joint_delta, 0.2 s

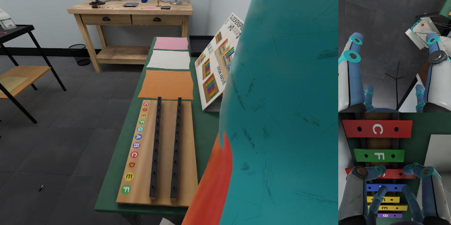R joints -30 91 -50 80 -45 17 143, 16 -694 52, 0 -1 -100, 95 -30 0, 44, tips 0 -29 123, 29 0 123, 0 29 123, -29 0 123. L joints 89 60 -59 88 -79 107 -41, 485 271 509, 0 -1 -100, 0 -100 1, 126, tips 0 73 123, 73 0 123, 0 -73 123, -73 0 123. Torso joints 647. Base. Head -60 45. Camera 116 -71 424, 35 -61 -71, -87 -50 0

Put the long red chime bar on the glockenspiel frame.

R501493503489501506494501t500500500i500500500m500500500r500500500 B500500500 E500500
